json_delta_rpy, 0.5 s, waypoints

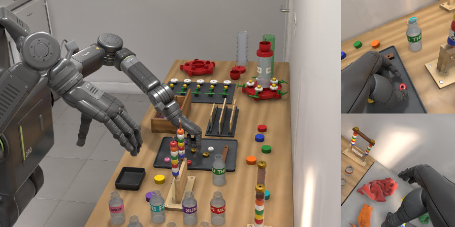R 436 -302 432, 0 0 -100, 100 0 0, 96, tips 15 -12 123, 21 106 124, 4 106 125, -13 107 122, -28 104 102. L 489 279 45, -1 -34 -94, -100 1 0, 16, tips 15 -25 124, 15 -69 126, 7 -43 72, -10 -41 64, -22 -39 58. Base. Camera 745 -1081 914, -20 87 -46, 98 20 -5

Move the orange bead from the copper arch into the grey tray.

{"right": {"position": {"x": -0.4, "y": -0.2, "z": -0.3}}, "left": {"position": {"x": -2.0, "y": -56.8, "z": 163.4}, "rotation": {"roll": 0.0, "pitch": 0.1, "yaw": -0.1}, "thumb": {"thumb_x": 0.1, "thumb_y": -0.1, "thumb_z": 0.0}, "index": {"index_x": -0.1, "index_y": 0.2, "index_z": -0.1}, "middle": {"middle_x": 0.0, "middle_y": -1.0, "middle_z": 2.0}, "ring": {"ring_x": 0.3, "ring_y": 1.2, "ring_z": 1.6}, "little": {"little_x": 0.0, "little_y": 0.0, "little_z": 2.0}}}
